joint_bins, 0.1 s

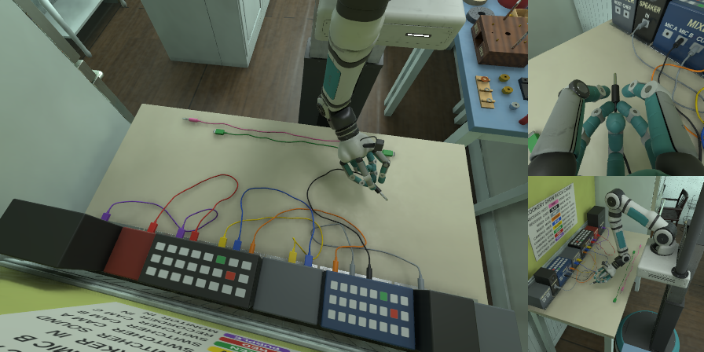R joints 7 60 137 -46 -66 128, 441 117 80, 56 58 -58, 10 -75 -66, 22, tips 0 -28 146, 27 -9 147, 6 6 145, 12 -17 93, -9 -4 145. Torso joints 856. Base. Camera 762 -85 735, -39 -15 -91, -21 97 -7

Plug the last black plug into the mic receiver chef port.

107 125 127 156 126 138 30 128 128 128 128 128 128 128 128 128 128 128 128 128 128 128 128 128 128 128
